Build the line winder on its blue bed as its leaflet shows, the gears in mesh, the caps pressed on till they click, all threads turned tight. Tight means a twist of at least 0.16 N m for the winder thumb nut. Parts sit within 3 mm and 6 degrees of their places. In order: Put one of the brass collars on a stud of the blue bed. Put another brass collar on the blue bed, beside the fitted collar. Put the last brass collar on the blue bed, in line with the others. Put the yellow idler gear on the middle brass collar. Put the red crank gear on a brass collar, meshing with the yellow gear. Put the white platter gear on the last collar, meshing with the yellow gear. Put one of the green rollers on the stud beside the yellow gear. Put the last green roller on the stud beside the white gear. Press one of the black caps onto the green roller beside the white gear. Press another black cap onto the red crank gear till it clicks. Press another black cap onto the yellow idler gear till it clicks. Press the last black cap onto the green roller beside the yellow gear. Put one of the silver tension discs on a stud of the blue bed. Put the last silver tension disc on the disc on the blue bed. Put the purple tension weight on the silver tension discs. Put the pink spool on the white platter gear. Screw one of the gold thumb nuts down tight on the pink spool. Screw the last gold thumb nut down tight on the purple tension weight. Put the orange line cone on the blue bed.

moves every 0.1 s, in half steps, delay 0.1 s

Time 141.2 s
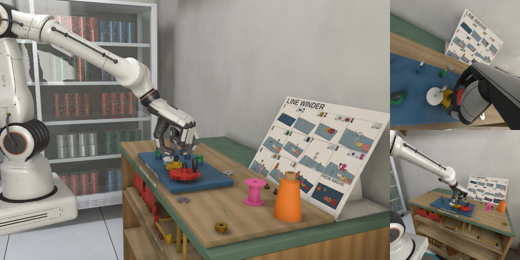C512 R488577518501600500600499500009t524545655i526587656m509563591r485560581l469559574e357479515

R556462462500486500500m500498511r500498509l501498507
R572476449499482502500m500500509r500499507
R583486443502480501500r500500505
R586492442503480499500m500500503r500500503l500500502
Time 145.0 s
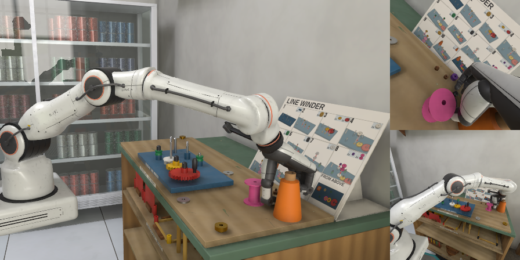C512 R559597469500600500583500555014t524541655i525591656m509561605r486557594l470556584e439523485

R497498501i499501500
Rt500503500i500498500
Rt501509500i501492501
Rt500501500i500499500
Rt500502499i500498499m500500498r500500498l500500499
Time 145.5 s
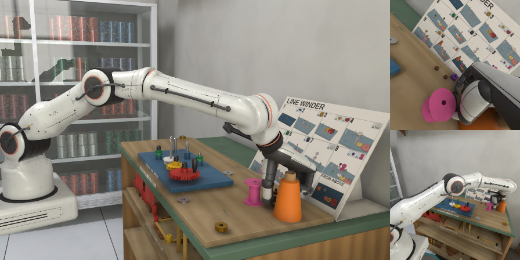C512 R559597469500600500583500555006t525547655i525586657m509561605r486557594l470556584e439523485

Rt500504498i500496498m500499495r500500496l500500496
Rt501506498i501494498r500500496l501501496
Rm500500495r500500496l501501496
Rt500504499i500497499m500500495r500500496l501501496
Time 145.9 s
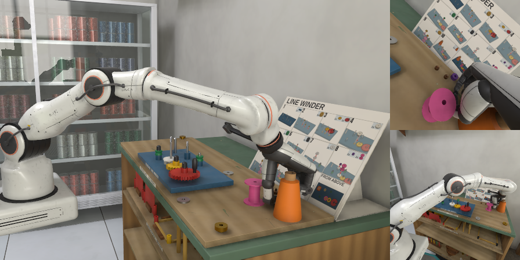C512 R559598469500600500583500555001t525549653i526584655m509561600r486557590l470556581e439523485

R497494501m500500496r500501496
R497482501i501496499m500500496r500501496l500501497
R497466501t501504499m500500496r500501496l500501497
R497444501i501495499m500500496r500501496l500501497
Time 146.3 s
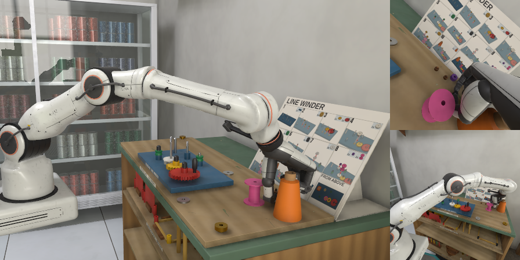C512 R559594469500600500583500555000t525550653i526583655m509561594r486557584l470558576e439522486

R493432506m500501497r500501497l500501497
R477432525t500505498m500502498r500502497
R458436552m500502498
R442448569
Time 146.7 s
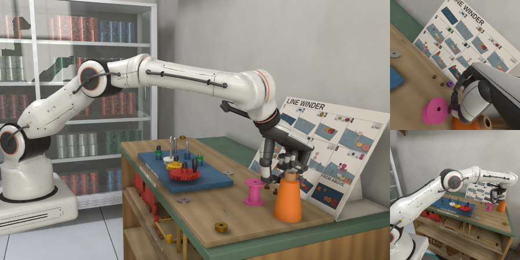C512 R554581475500600500583500555001t524551654i526583656m509563590r486559580l469559573e433512489

R435460577t501505499i501495498m500501499r499502499
R434470579
R434476579
R433480581
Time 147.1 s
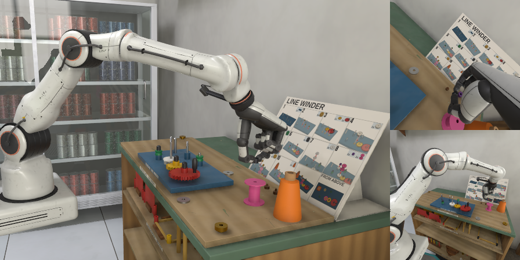C512 R541574492501600500583499555001t524551654i526583656m509564589r486561580l469559572e417495499

R432484583
R432488585
R432490585
R431494582
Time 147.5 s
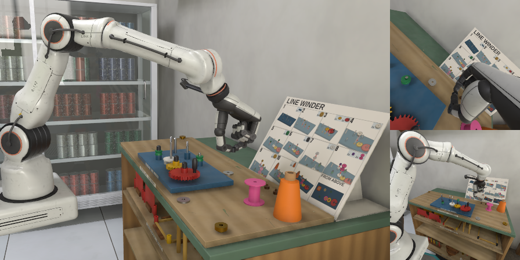C512 R526572510501600500583499555001t525551654i526583656m509564589r486561580l469559572e402485508

R433500581
R437506578
R438512574
R446518565
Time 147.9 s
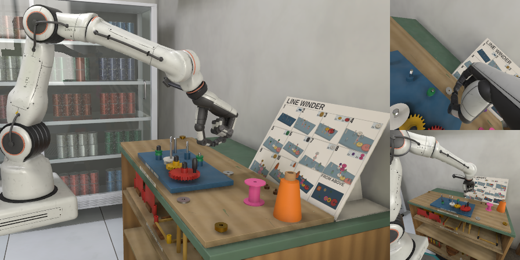C512 R512573526501600500583500555001t525551654i526583656m509564589r486561580l469559572e388480513

R458524552
R474526533
R485526516
R494516504
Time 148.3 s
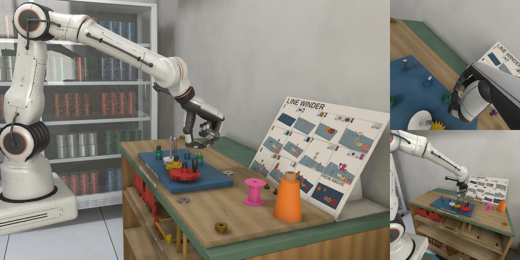C512 R506579534500600500583500555001t525551654i526583656m509564589r486561580l469559572e384480514

hold
hold
hold
hold
hold
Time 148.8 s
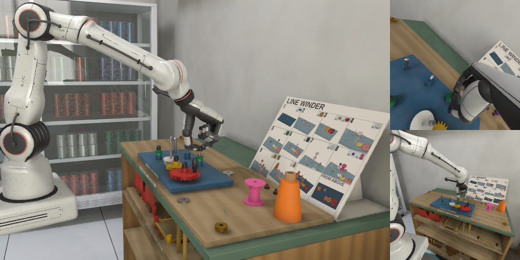C512 R506579534500600500583500555001t525551654i526583656m509564589r486561580l469559572e384480514

hold
R500500500
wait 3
R497502497
R497506497
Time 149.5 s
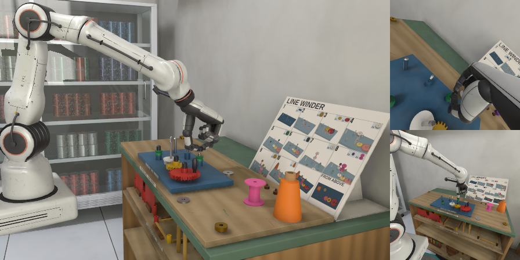C512 R506580534500600500583500555001t525551654i526583656m509564589r486561580l469559572e384480514

R496508499
R497510501
R498510499
R498508499
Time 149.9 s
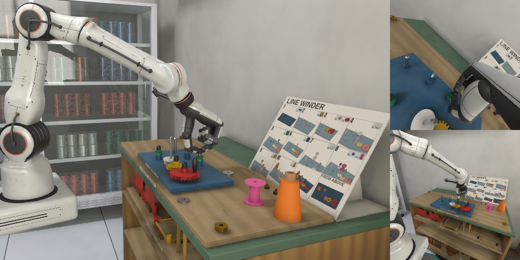C512 R505582534500600500583500555001t525551654i526583656m509564589r486561580l469559572e385480514

R498504499
hold
hold
hold
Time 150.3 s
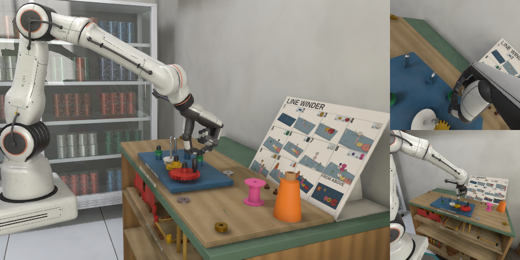C512 R505583534500600500583500555001t525551654i526583656m509564589r486561580l469559572e385480514

Rt502508496i501491495m500500501r500500501
Rt502513494i502486493
R500500500i502486493
R500504500t502514494m500500499r500501499
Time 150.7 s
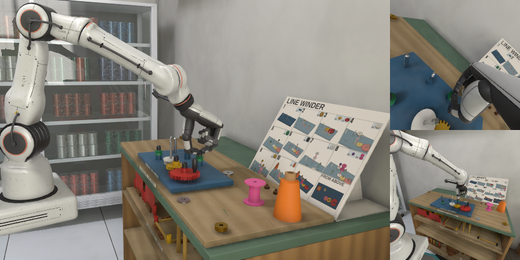C512 R505583534500600500583500555000t525551654i526582656m509564590r486561580l469559573e385480514

R498506499
R498508499
R498510499
R498512499
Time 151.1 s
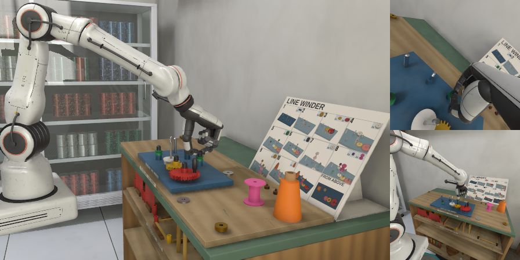C512 R506584534500600500583499555000t525551654i526582656m509564589r486561580l469559572e385480514

R498514499
hold
R498510499
R498504499
R498500499
R499496497
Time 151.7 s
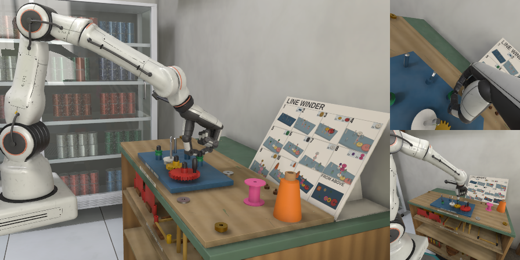C512 R506584534500600500583500555000t525551654i526582655m509564589r486561580l469559572e385480514

R499494497
hold
hold
Rt501507497i501493497
R498498499t500500499i500499500
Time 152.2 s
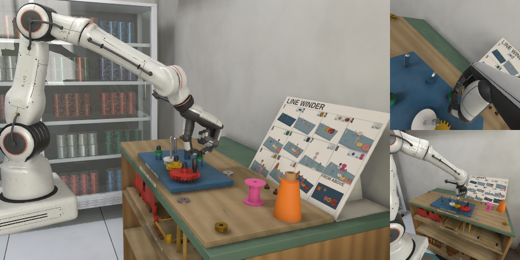C512 R505583534500600500583500555000t525552654i526582656m509564589r486561580l469559572e385480514

R498500499t500499500i500501500
R499498497t500499500i500501500
R499484497t500498500i500502500
R503468499500496500500t500497500i500502500
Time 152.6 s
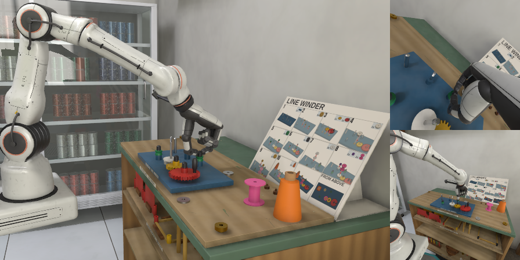C512 R505583534500600500583500555003t525549655i525585657m509564589r486561580l469559572e385480514

R514466497500480500500t500492500i499508499m500499506r500497504l500500503
R529476492500462500500t499487500i498513500m500499508r500498504l500498504
R538494491499450502500t498488501i498511500m500500508r500498509l501497508
R543506489501444503500t499493500i499506500m500500508r500498507
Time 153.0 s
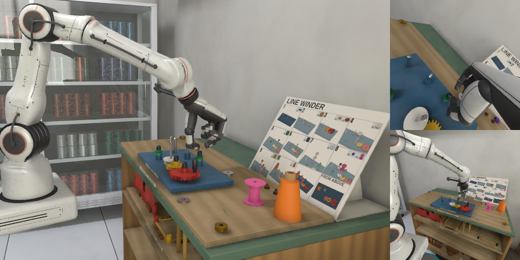C512 R510577533501600499571500570019t525538654i524596656m509563596r486559584l469557576e394482513

R543516489502442501500m500499507r500500505l501500504
R544520487502442501500m500499506r500500503l501500502
R543522489502442501500r500500503l500500503
R543526489502444501500
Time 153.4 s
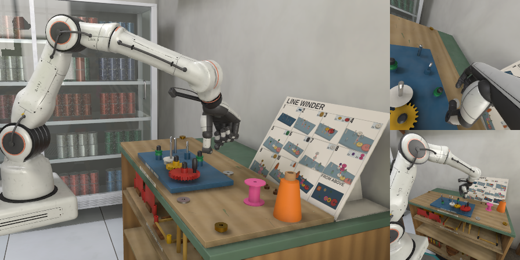C512 R519581531501600499534500594025t524534654i524599656m509562605r486558591l470556582e416492509

R543532489502446501500r500499502l500500502
R540534490501448503500
R528534494499462502500
R516528498499478502500
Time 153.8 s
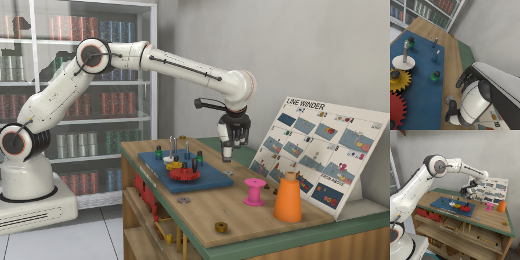C512 R527586529500600500499500600025t524534654i524599656m509562605r486557594l469556585e431505507

R504514500500490500500
R500504500
hold
hold
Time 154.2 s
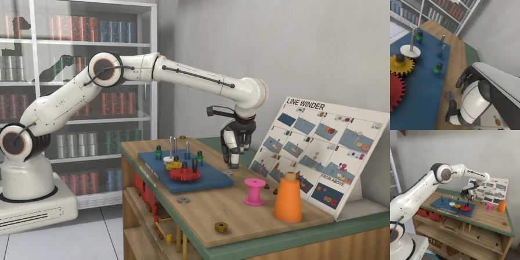C512 R530590528500600500488500599025t524534654i524599656m509562605r486557594l469556585e437512507

R499508502
R499518502
R497524501
R497524501
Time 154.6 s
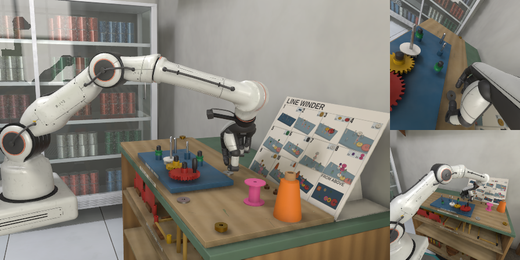C512 R530594529500600500488500599025t524534654i524599656m509562605r486557594l469556585e437512507

R497522501
R497516501
R498508499
hold
